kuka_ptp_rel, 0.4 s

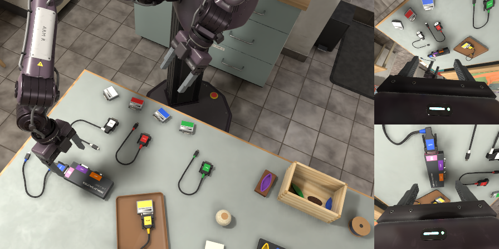R joints -28 112 6 77 -56 37 47, 475 -553 950, 21 24 -95, -75 66 0, 88. L joints 126 1 -92 101 -52 16 132, 364 -225 1117, 16 -50 -85, 95 30 0, 84. Torso joints 701. Camera 926 -417 1895, -45 21 -87, 26 96 10

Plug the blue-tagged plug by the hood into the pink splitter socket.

END
